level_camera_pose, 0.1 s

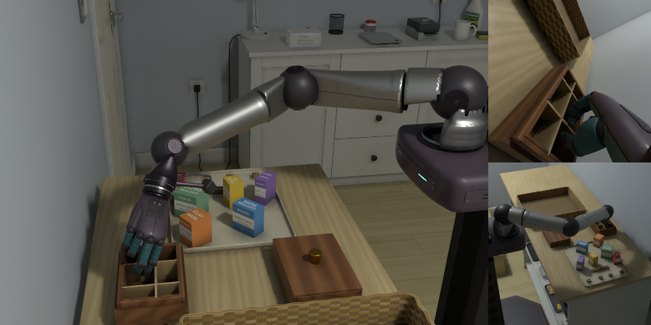R -202 672 897, -40 91 -10, 16 -4 -99, 14, tips 15 33 124, 24 61 125, 7 62 125, -10 40 61, -22 39 56. Base. Camera 725, 0 45 90, 100 0 0
R450668474460591490516496401014t500500500i500500500m500500500r500500500l500500500 B500500500

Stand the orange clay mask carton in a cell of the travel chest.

R451659477460591488520496402056t500477500i499522500m499522500r500500502l500500501
